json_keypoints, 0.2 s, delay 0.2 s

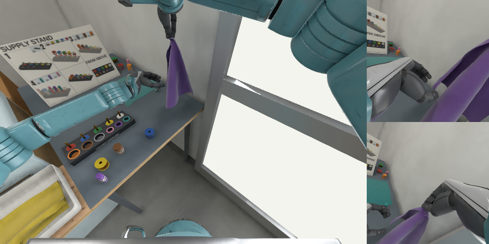R 647 48 353, 30 4 -95, 95 -5 30, 0, tips 11 50 121, 18 47 123, 2 54 125. L 660 104 169, 40 -82 -41, -90 -44 0, 38, tips 15 -21 124, 21 -73 125, 4 -73 125. Base. Head 0 50. Camera 145 0 517, 64 0 -77, 0 -100 0
{"right": {"points": [611.1, 43.6, 467.0, 637.3, 48.6, 349.6, 656.4, 47.7, 355.5], "thumb": [11.2, 49.7, 120.6], "index": [18.4, 47.1, 123.3], "middle": [2.5, 53.5, 125.2]}, "left": {"points": [612.9, 202.2, 218.2, 634.6, 91.1, 169.0, 686.4, 116.2, 168.8], "thumb": [15.0, -20.6, 124.3], "index": [20.8, -73.2, 125.4], "middle": [4.0, -73.1, 125.1]}, "base": [0.0, 0.0, 0.000], "head": [0.002, 0.879]}

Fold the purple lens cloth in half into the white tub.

{"right": {"points": [611.0, 43.6, 467.1, 637.2, 48.7, 349.7, 656.3, 47.7, 355.6], "thumb": [17.7, 64.6, 113.4], "index": [19.5, 37.1, 118.2], "middle": [4.2, 44.9, 120.9]}, "left": {"points": [617.4, 198.7, 218.2, 639.1, 87.6, 169.0, 691.0, 112.8, 168.8], "thumb": [14.9, -20.4, 124.3]}, "base": [0.1, 0.0, 0.000], "head": [0.000, 0.879]}
